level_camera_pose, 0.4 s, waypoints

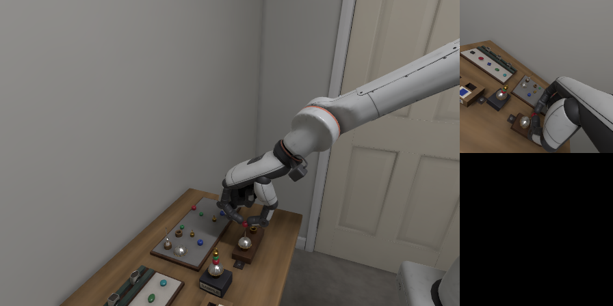R 40 402 518, 0 100 0, -92 0 39, 0, tips 25 51 154, 26 80 157, 9 64 89, -14 61 80, -31 59 72. Camera 497, 0 39 92, 100 -1 0
R510600379500600500408500539000t500500500i500500500m500500500r500500500l500500500

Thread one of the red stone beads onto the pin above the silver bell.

R510602380t500505498i500496498m500499501l501500500
